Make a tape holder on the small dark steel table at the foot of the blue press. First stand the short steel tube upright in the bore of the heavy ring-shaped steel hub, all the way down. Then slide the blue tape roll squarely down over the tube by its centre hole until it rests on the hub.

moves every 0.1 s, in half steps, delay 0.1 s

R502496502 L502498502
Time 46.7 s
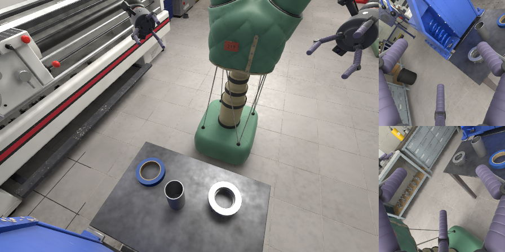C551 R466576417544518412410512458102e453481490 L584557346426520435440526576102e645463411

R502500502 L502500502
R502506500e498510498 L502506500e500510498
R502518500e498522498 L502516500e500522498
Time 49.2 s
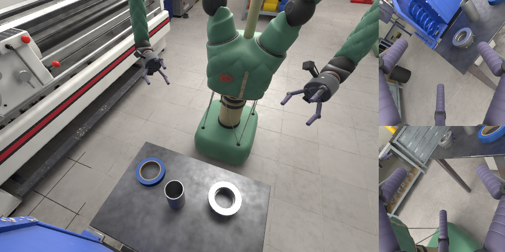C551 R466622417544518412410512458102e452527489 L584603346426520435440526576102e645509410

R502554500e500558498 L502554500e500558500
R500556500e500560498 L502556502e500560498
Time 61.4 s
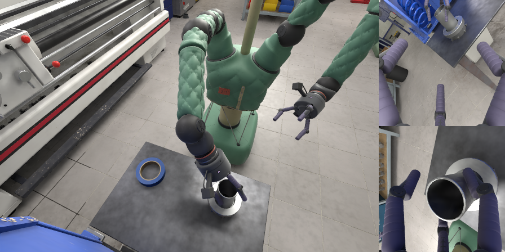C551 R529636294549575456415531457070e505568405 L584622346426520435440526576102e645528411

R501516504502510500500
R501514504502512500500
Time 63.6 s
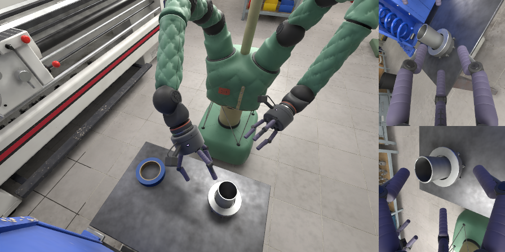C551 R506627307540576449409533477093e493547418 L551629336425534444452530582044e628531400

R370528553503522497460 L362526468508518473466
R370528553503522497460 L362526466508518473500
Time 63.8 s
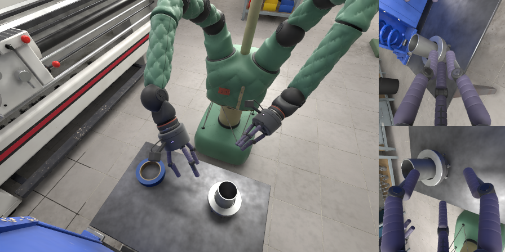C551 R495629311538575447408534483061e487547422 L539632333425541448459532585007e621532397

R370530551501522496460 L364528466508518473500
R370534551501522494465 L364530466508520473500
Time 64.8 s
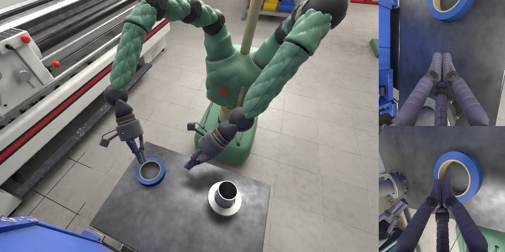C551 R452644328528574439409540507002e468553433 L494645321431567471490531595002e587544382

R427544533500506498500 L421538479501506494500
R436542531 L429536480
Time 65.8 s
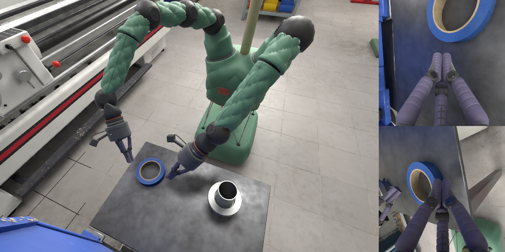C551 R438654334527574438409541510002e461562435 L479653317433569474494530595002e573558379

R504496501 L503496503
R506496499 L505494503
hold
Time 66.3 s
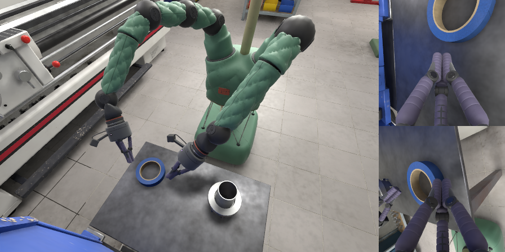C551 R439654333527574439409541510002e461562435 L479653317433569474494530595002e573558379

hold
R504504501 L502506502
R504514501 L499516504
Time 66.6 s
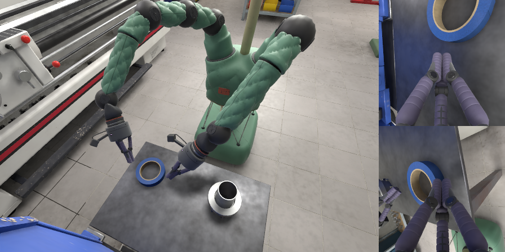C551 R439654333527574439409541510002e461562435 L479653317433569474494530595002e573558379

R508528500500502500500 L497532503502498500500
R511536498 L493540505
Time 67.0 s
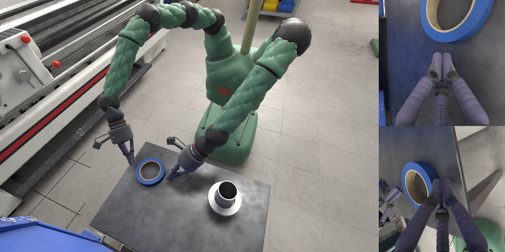C551 R440658333527574438409541510002e461564434 L478658317433570474493529595002e572561378

R524508493500500502500 L481510512
R522500493 L481502512
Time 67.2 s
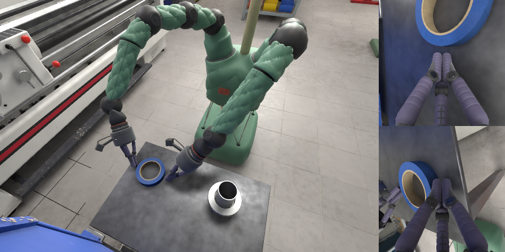C551 R441660332527574438409541510002e461566434 L476661318433570474493529595002e571563378

R517498496
hold
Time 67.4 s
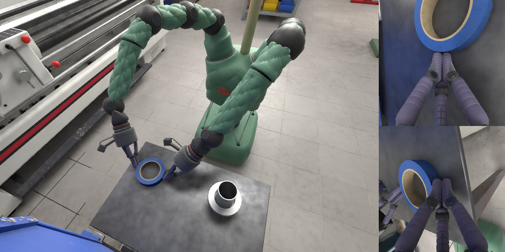C551 R443661332526574438409541511002e462565433 L475661318433570474493529595002e569564379

hold
hold
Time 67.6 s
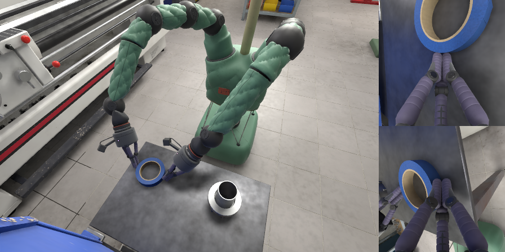C551 R443661332525574438409540511002e462565433 L475661318433570474493529595002e569564379

R515478497 L503480503
R520456494 L510458500
R531420490 L519422496
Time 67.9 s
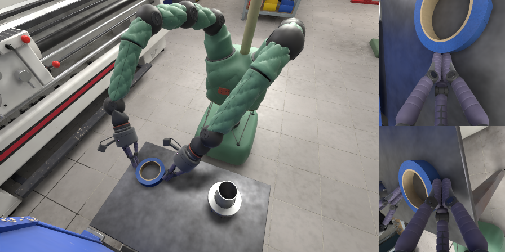C551 R443660332525574438409540511002e462565433 L475661318433570474493529595002e569564379

R542394485 L532394493
R556378479 L546378486
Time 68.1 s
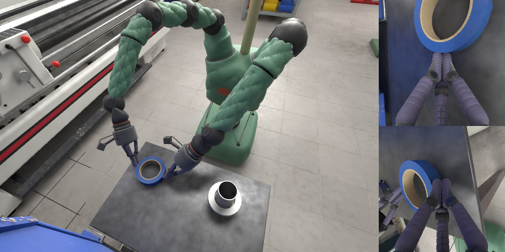C551 R444656331525574438409540511002e463561434 L476656318433570473493530595002e571560379

R572374473 L562374479
R592386465 L580384470
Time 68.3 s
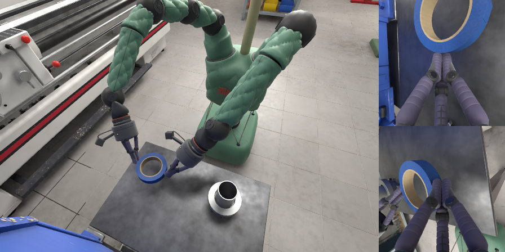C551 R447646330525574438409540511002e465555435 L479647316433569473493530595002e574554380

R607400458 L598400462
R623424451 L614424455
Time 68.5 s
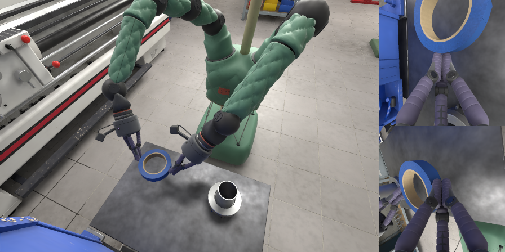C551 R451639328525574438409540511002e469548435 L483639315433569473493530595002e580547381

R635446446 L623446451
R641468443 L630468449
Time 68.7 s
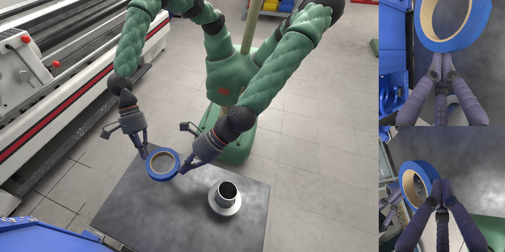C551 R462630324525574438409540511002e473543435 L494630310433569473493530595002e587542382

R646484442 L632484447
R646494442 L635496446
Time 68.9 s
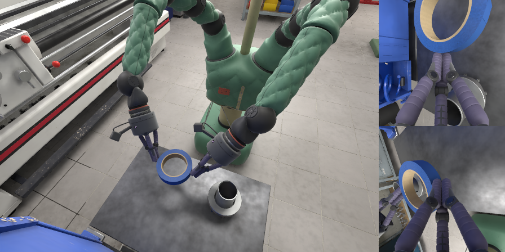C551 R472627319525575438409540511002e478541432 L504627306433569473493530595002e593540381

R646500442 L634502448
R643502443 L632502447
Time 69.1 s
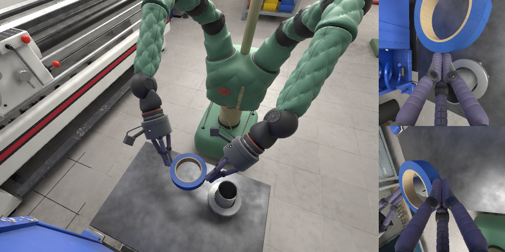C551 R483626315525575438409540511002e483541429 L515627302433570473493530595002e600540380

R636504448 L625502452
R616502456 L605502460
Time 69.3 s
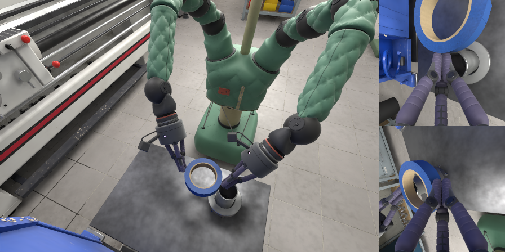C551 R494627310525575438409540511002e488541425 L526627297433569473493530595002e606540379

R591502467 L580502470
R558498480 L547500484
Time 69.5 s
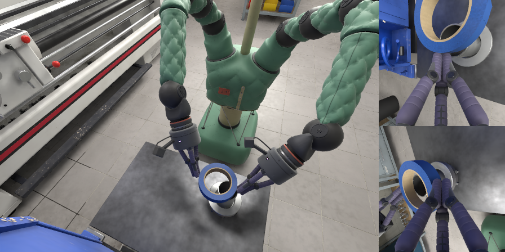C551 R504627306525575438409540511002e493542422 L536627293433569473493529595002e610541378

hold
hold
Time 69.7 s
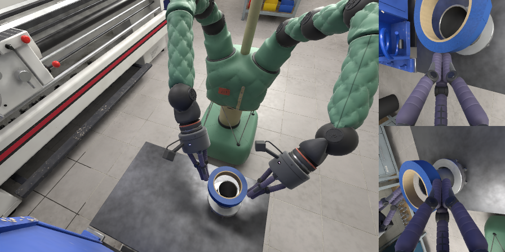C551 R510628304525575438409540511002e496543420 L541628291433569474493529595002e613542378

hold
hold
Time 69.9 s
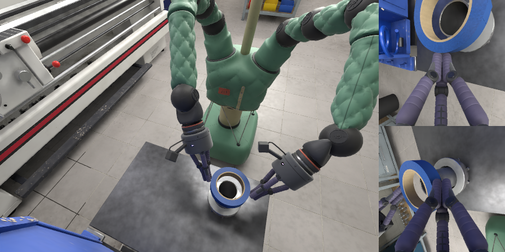C551 R511627304526574438409540511002e497543420 L542628290433570474493529595002e613542378

R506514499 L495514505
R504534499 L493532505
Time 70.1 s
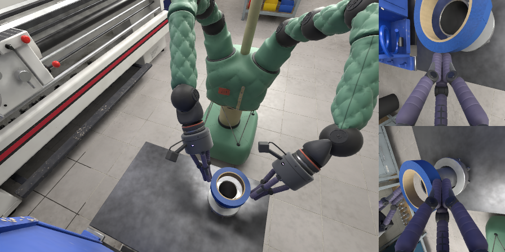C551 R511627304526574438409540511002e497543420 L543628290433570473493529595002e613542378

R504560501 L493560505
R504578501 L493578505
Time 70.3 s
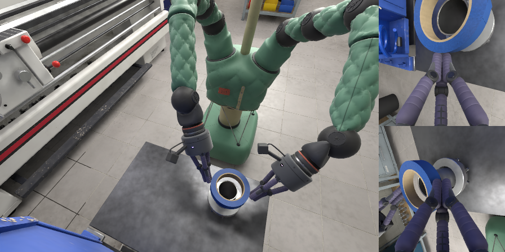C551 R511629303526574438409540511002e496544419 L543629290433570473493530595002e613543377

R504582501 L494584507
R504578501 L494578507
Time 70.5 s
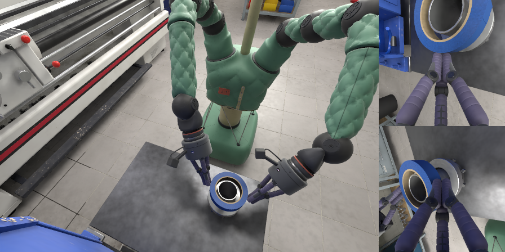C551 R511637303526574438409540511002e496547418 L542637290433570474493529595002e613547375

R505564503 L494564507
R505548503 L494548507
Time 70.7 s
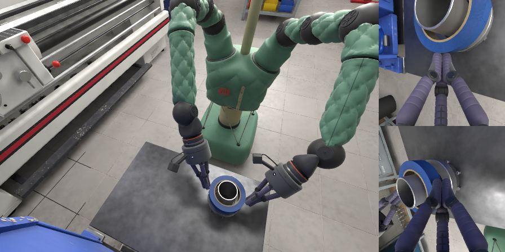C551 R510643303526574438409540511002e496551416 L542644290433570474493529595002e612550373

R506528501 L494530507
hold
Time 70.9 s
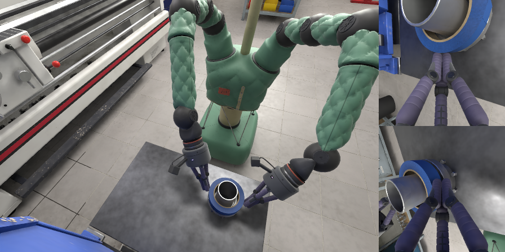C551 R510647303526574438409540511002e495553415 L542647290433570474493529595002e612553372

hold
hold
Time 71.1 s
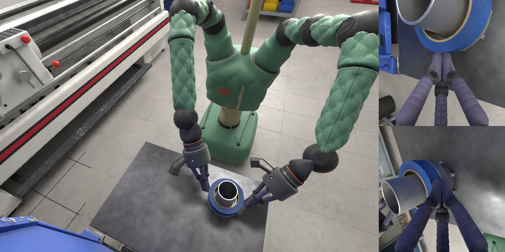C551 R510648303526574438409540511002e495554415 L542648290433569473493530595002e612554372

R494498509 L508500502
R481494520 L524496501
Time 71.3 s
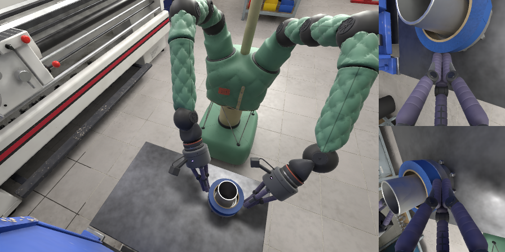C551 R510648303526574438409540511002e495555414 L542648290433569473493530595002e612554372

R472478543 L547478508
R467456565500500500540 L567454523500500500540
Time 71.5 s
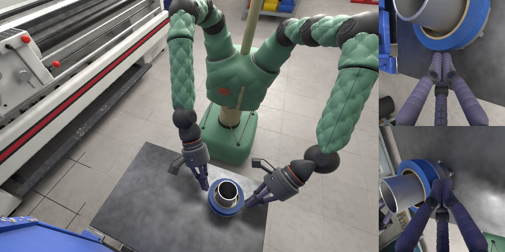C551 R509649305526574438409540510002e495554415 L544649290433569474493529595002e612554371

R478436583500500500540 L573434543500500500540
R492426592500500500540 L573426559500500500540
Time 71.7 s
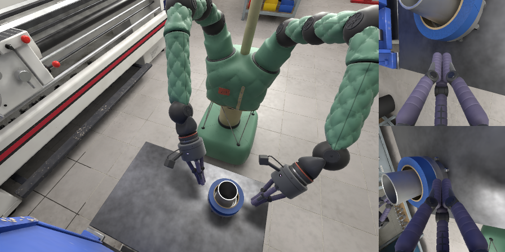C551 R507646308526574438409541511002e493550418 L548646291433569474493529595002e616551373

R500424594500500500540 L565424566500500500540
R503426589502500500540 L562428565500500500540
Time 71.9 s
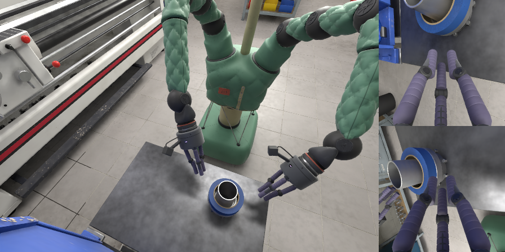C551 R506639317526574438409540511026e491543424 L555639297433569473493529595028e620545377

R502440574502500500540 L550438554500502498540
R502454556502500498540 L536452541500502498540
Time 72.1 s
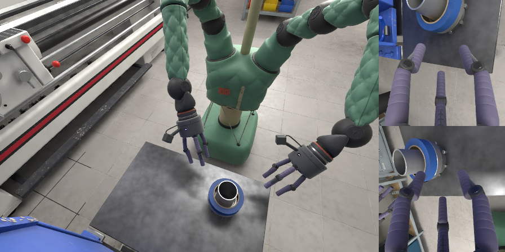C551 R506633324525574438409540511061e490536431 L560633302433569473492530595063e625538381

R502472535500498498533 L521472525500502498532
hold
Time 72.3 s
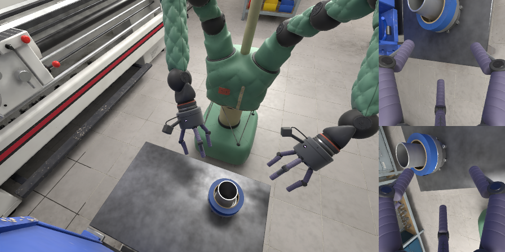C551 R506630329525574438409540511096e490531435 L563630305433569473493530595097e627533385

R500494508 L505492505502500500500
hold
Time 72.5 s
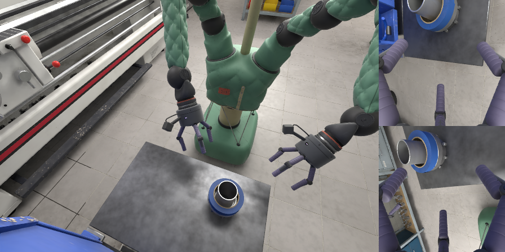C551 R506629330526574438409541511101e490530437 L564629306433570474493530595102e628532387

hold
hold
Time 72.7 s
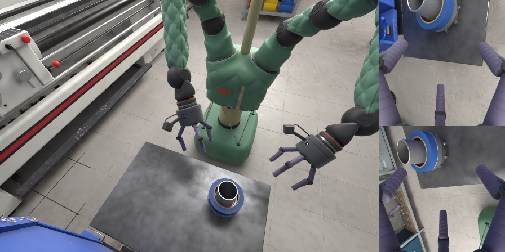C551 R506629330526574438409541510101e490530437 L564629306433570474493529595102e628532387

hold
hold
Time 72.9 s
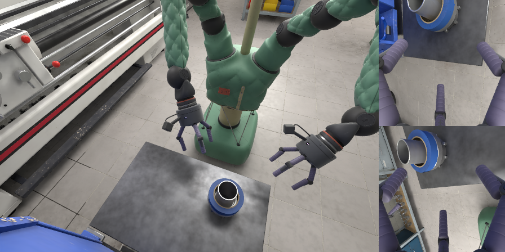C551 R506629330526574438409541510101e490530437 L564629306433570474493529596102e628532387

hold
hold
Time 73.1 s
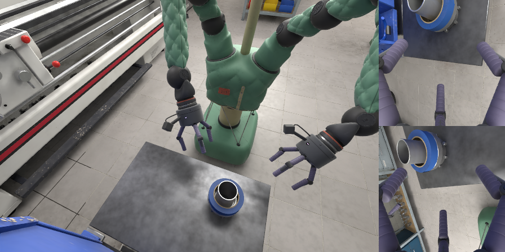C551 R506629330526574438409541510101e490530437 L564629306433570474493529596102e628532387

hold
hold
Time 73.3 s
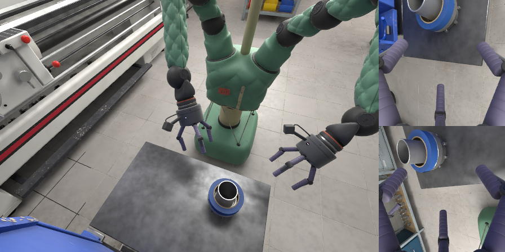C551 R506629330526574438409541510101e490530437 L564629306433570474493529596102e628532387

hold
hold
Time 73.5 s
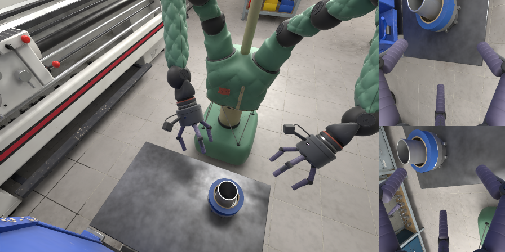C551 R506629330526574438409541510101e490530437 L564629306433570474493529596102e628532387

done
